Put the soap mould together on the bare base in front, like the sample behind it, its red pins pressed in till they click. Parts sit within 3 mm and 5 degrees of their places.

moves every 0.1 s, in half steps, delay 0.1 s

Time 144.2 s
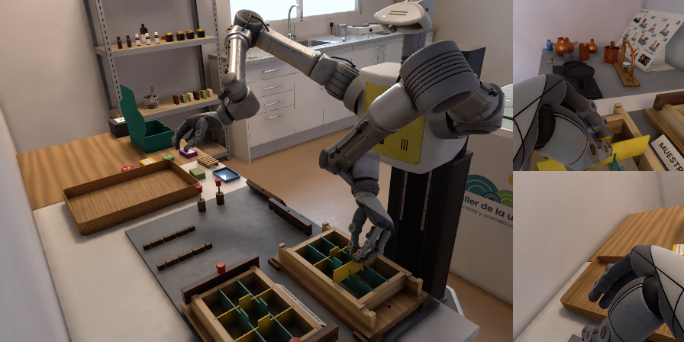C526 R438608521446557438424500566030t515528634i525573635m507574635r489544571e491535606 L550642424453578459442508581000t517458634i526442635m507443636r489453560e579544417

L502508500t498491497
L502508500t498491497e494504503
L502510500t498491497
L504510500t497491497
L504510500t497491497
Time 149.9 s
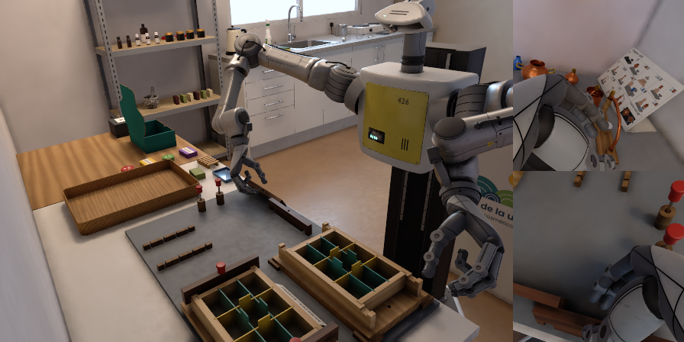C526 R494652532567572482430553452028t515529634i525572635m507573635r489544571e491557627 L569609367432558455444500583030t515472634i526427635m507426636r489457571e663542400

R509516507500498500500e496516502 L502498502
R517530514e497528510
R518534516e497524508
R515524512e496514500
R509512507e496506496
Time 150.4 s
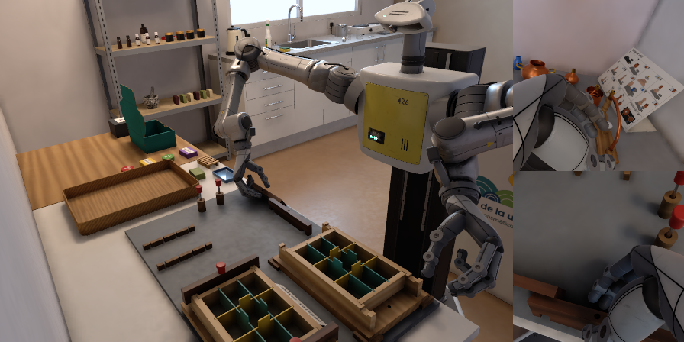C526 R497658534567572483431553451028t515529634i525572635m507573635r489544571e490561628 L569609368432558455444500583030t515472634i526427635m507426636r489457571e663543400

R504504502
hold
Rt500501500i500498500m500498500
Rt501504500i500495500m500495500
Ri500495500
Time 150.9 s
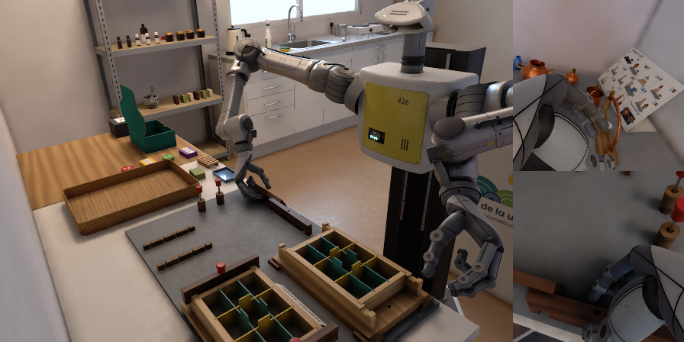C526 R497659535567572483431553451024t515530634i525570635m507571635r489544571e490561628 L569609367432558455444500583030t515472634i526427635m507426636r489457571e663542400

Rt501504500i500495500m500495500
R502498500t501503500i500495500m500495500
Rt501503500i500495500m500495500
Rt501503500i500495500m500495500
Rt500501499i500499499m500499499
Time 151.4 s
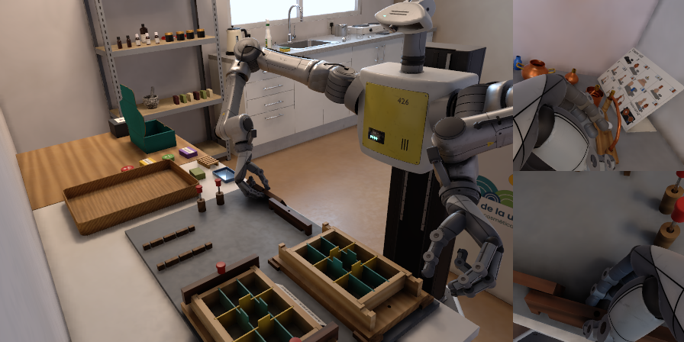C526 R497659535567572483431553451014t516534634i526563636m507564636r489544571e490561628 L569609367432558455444500583030t515472634i526427635m507426636r489457571e663543400

Rt501507498i499497498m499497498r500500498
Rt501513496i499495498m499495497r500500497
R502496500t501514496i499494498r500500497
R502488502t501513496m500494497r500500497
R502478502t501512497i499493498r500500497
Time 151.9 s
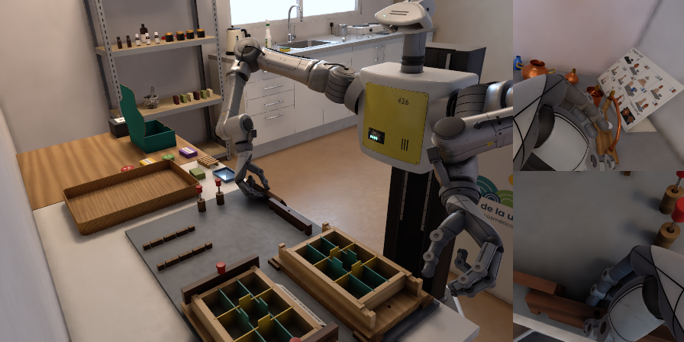C526 R497658535567572483431553451012t516536634i526563635m507564635r489544568e491561628 L569609367432558455444500583030t515472634i526427635m507426636r489457571e663543400

R502464500t501512497r500500497
R502458500t501512497m499494498r500500497
R502470500t501513496r500501497
Rt501513496r500501497
Rt501513496r500501497
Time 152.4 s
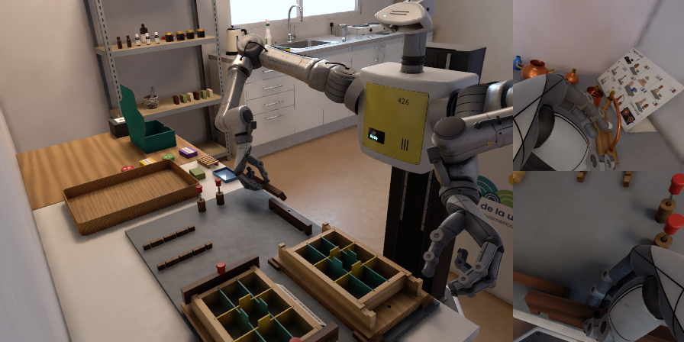C526 R497651535567572483431553451012t516536634i526563635m506564635r489545563e493559631 L569609367432558455444500583030t515472634i526427635m507426636r489457571e663543400

Rt500512496r500501498
Rt500512496
Rt500512496r500501499
R502486498t500512496
R505464494498504502500t500512496
R512450481498514504500t500512496
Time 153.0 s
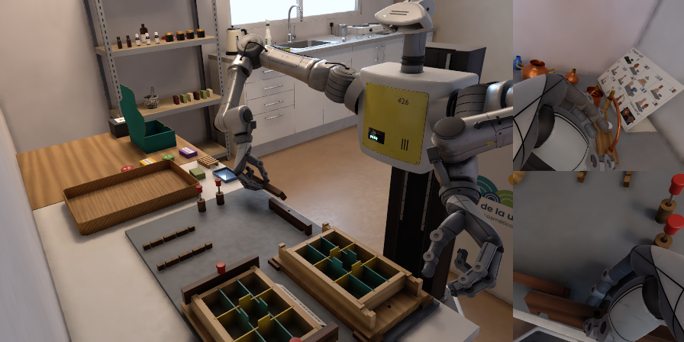C526 R497650534567572483431553451012t516536634i526563635m506563635r489546560e494558632 L569609367432558455444500583030t515472634i526427635m507426636r489457571e663542400

R520448462495526508500t500512496e503466488
R526458448495532510500t500512496e493458467
R528472443495534512500t500512496
R528484443497536512500t500512496
R528490443497538512500t500512496
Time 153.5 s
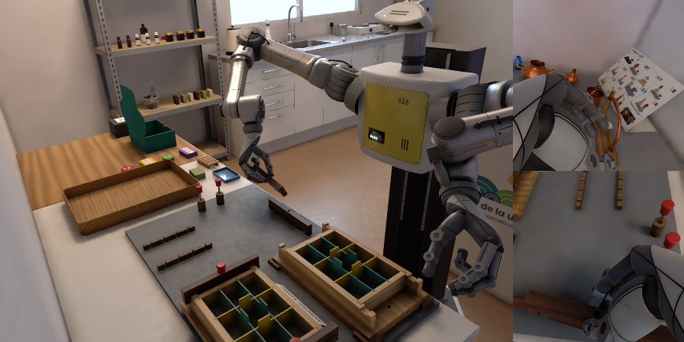C526 R502640523555576465417546468012t516536633i526563635m506563635r489546560e492548623 L569609367432558454444500583030t515472634i526427635m507426636r489457571e663543400

R528494445499538512500t500512496
R528498443499538512500t500512496
R528498441499536514500t500512496
R528498441499536514500t500512496
R528498441499538514500t500512497
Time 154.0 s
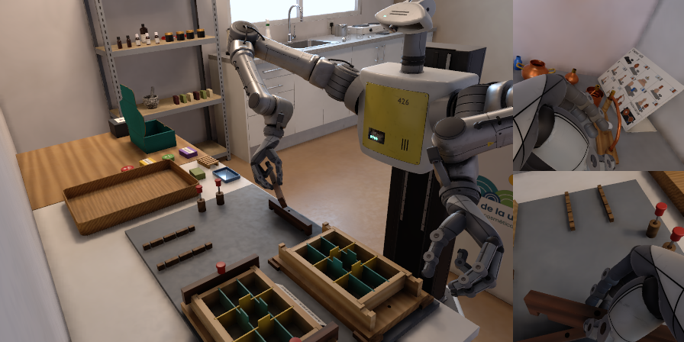C526 R508639505530580448406534498012t516536633i526563635m506563635r489546560e483544595 L569609367432558454444500583030t515472634i526427635m507426636r489457571e663543400

R528498441501538512500t499512497m500494497
R530498441503538512500t499512496e500504333
R530500443503538512500t499512496e514506335
R530500441503538512500t499512496e527510340
R528500441505536513500t499512497
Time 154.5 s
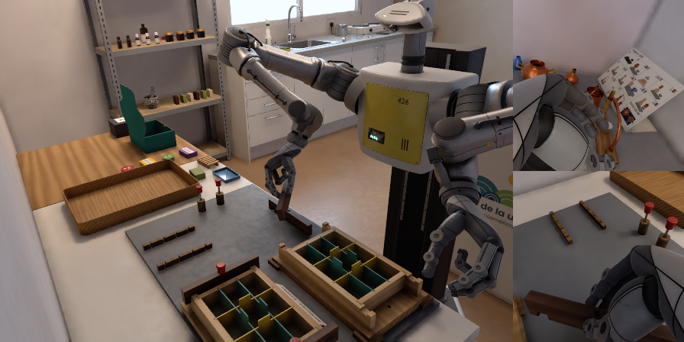C526 R514639491506582443407525527012t516535633i526563635m507563635r489546560e484546555 L569609367432558454444500583030t515472634i526427635m507426636r489457571e663542400

R528498441505536513500t499512497
R528498441505536513500t499512497
R528498441507536511500t499513496
R529498439507536511500t499513496
R527498438507536511500t499513496
